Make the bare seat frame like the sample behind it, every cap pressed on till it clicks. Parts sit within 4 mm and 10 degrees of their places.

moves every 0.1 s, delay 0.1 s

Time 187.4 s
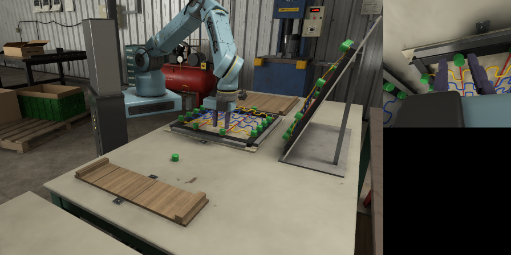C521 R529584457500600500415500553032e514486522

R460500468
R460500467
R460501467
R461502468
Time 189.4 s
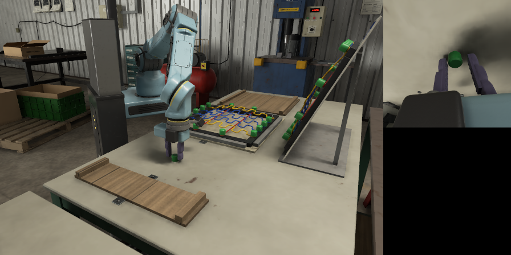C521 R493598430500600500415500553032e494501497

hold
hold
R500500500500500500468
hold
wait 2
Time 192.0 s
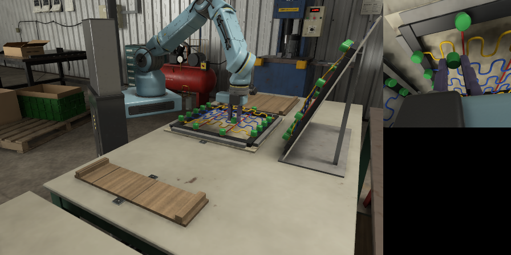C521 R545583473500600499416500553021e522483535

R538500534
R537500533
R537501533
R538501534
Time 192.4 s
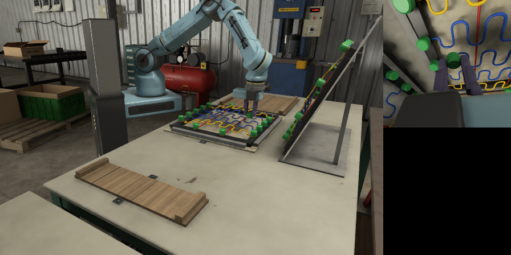C521 R562582487500600499416500554021e530485546

R538500533
R538500534
R535501531
R531502528
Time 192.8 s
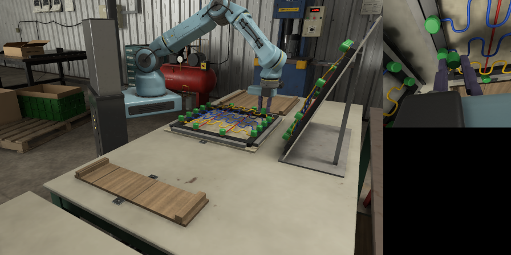C521 R579583501500600499415500553021e536489556

R522505520
R514507512
R507507506
hold
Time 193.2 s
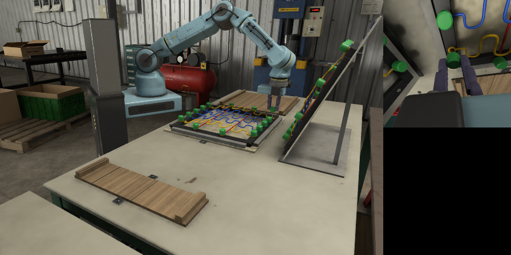C521 R590585510500600499415500553021e540494561

hold
hold
hold
R500501500
R500503500
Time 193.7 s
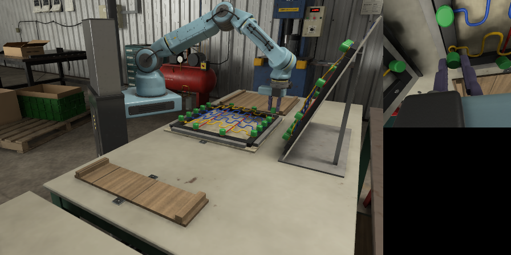C521 R590585511500600499415500553021e541494562

R500505500
R500506500
R500506500
R500506500
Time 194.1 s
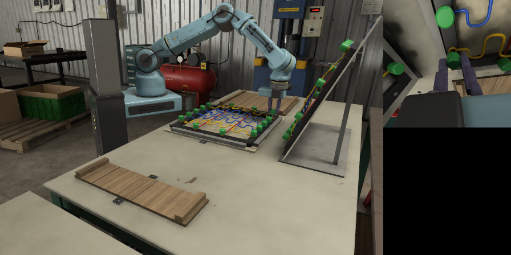C521 R590587511500600499415500553021e541495561

R500506500
R500506500
R500505500
R500505500
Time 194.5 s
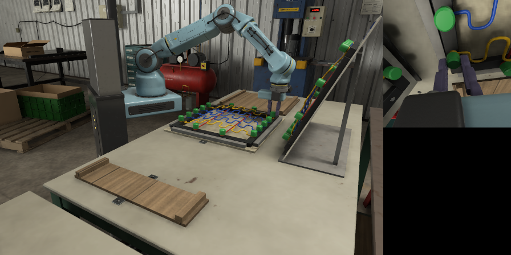C521 R591590511500600499415500553021e542497561

R500505500
R500506500
R500507500
R500504500
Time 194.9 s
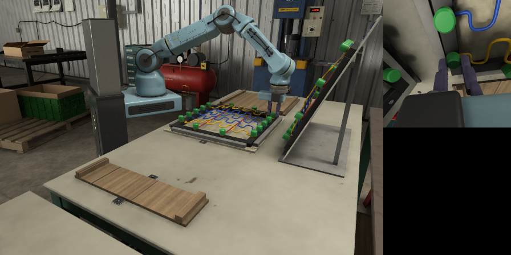C521 R591591511500600499415500553021e542497561

R500502500
R500500500
R500498500
hold
hold
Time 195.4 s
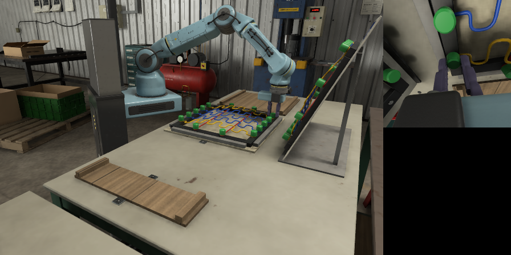C521 R591591511500600500415500553021e542497561

R500497500500500500511
hold
hold
hold
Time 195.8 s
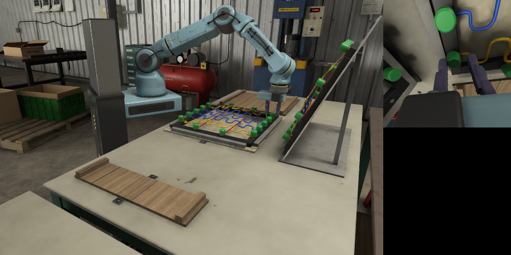C521 R591590511500600499415500553032e542497561

R500498500
R500492500
R498483500
R489475504
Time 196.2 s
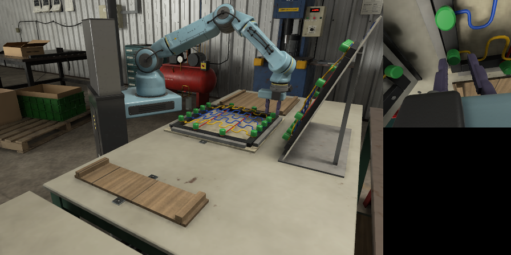C521 R591588511500600499415500553032e541496561

R480471508
R473470510
R470472511
R470473511e475466509
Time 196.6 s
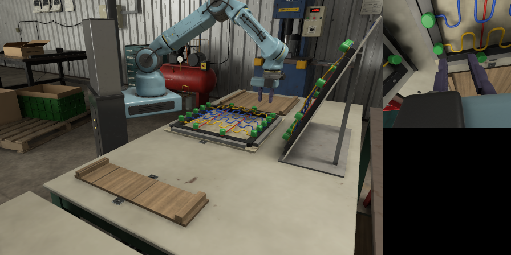C521 R580574515500600499415501553032e533480567

R470474512
R474477510
R478481509
R484487506
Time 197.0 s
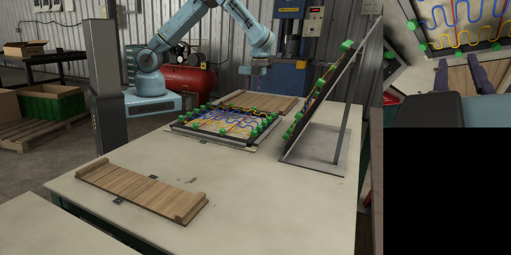C521 R569565520501600499415501553032e524470570

R490491503
R496496502
hold
hold
